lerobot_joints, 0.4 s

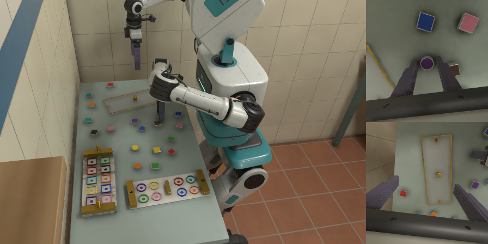R joints -10 128 23 110 128 -85 30, 373 -346 201, 0 0 -100, 0 100 0, 128. L joints 107 -16 -103 91 -73 72 -77, 289 -148 20, 0 0 -100, -2 100 0, 44. Torso joints 277. Base. Camera 515 1070 1014, -20 -74 -64, -97 23 5
{"right_j1.pos": -10.5, "right_j2.pos": 127.9, "right_j3.pos": 23.0, "right_j4.pos": 109.8, "right_j5.pos": 128.0, "right_j6.pos": -85.5, "right_j7.pos": 29.8, "right_grip.pos": 100, "left_j1.pos": 107.5, "left_j2.pos": -15.8, "left_j3.pos": -103.3, "left_j4.pos": 91.2, "left_j5.pos": -73.0, "left_j6.pos": 72.1, "left_j7.pos": -76.5, "left_grip.pos": 34, "t1.pos": 276.6, "forward.pos": 0.0, "left.pos": 0.0, "turn_left.pos": 0.0}

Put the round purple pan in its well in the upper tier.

{"right_j1.pos": -10.5, "right_j2.pos": 128.0, "right_j3.pos": 23.0, "right_j4.pos": 109.8, "right_j5.pos": 128.0, "right_j6.pos": -85.5, "right_j7.pos": 29.8, "right_grip.pos": 100, "left_j1.pos": 107.4, "left_j2.pos": -15.8, "left_j3.pos": -103.4, "left_j4.pos": 91.2, "left_j5.pos": -73.1, "left_j6.pos": 72.1, "left_j7.pos": -76.5, "left_grip.pos": 16, "t1.pos": 276.6, "forward.pos": -0.1, "left.pos": 0.0, "turn_left.pos": 0.0}
